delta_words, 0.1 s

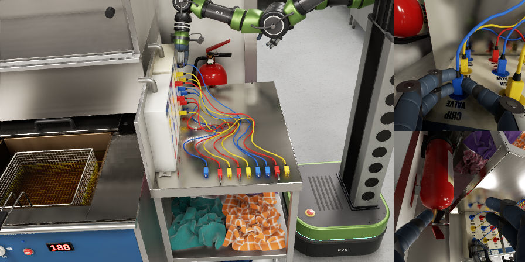R 243 734 1618, -62 73 -28, 42 0 -91, 71, tips 0 -45 145, 12 44 147, -12 44 147. L -120 696 1380, -9 98 18, -16 17 -97, 6, tips 0 10 143, 12 -12 146, -12 -13 147. Base. Camera 878, -5 60 80, 100 9 0

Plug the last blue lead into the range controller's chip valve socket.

R left 2 down 1 tipaway 0 open 1i500500500m500500500 L up 1 tipleft 1 close 6t500475486i500521490m500523489 B500500500
